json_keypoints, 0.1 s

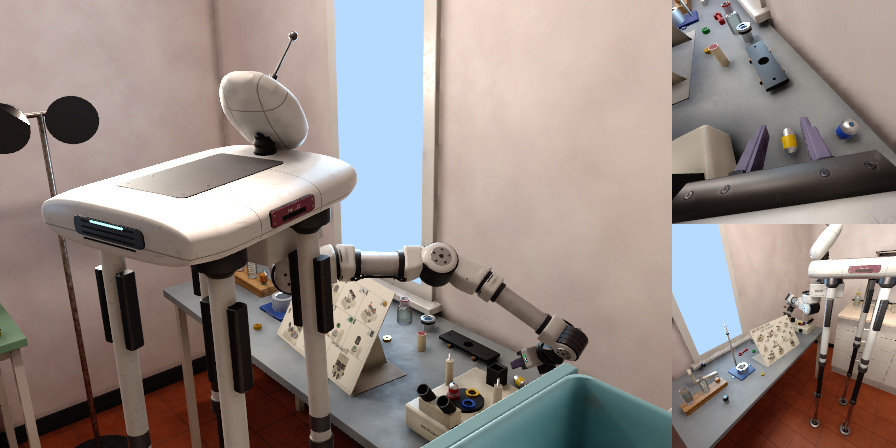R 622 -462 74, 44 62 -65, 82 -58 0, 44. Base. Camera -938 -944 1026, 78 53 -33, 56 -83 -3
{"arm": {"points": [569.1, -536.5, 152.1, 596.0, -443.5, 74.4, 648.2, -480.5, 74.5]}, "base": [0.0, 0.0, 0.000]}

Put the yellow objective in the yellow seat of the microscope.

{"arm": {"points": [569.2, -536.4, 147.7, 596.1, -443.5, 69.9, 648.2, -480.5, 70.0]}, "base": [0.0, 0.1, 0.000]}
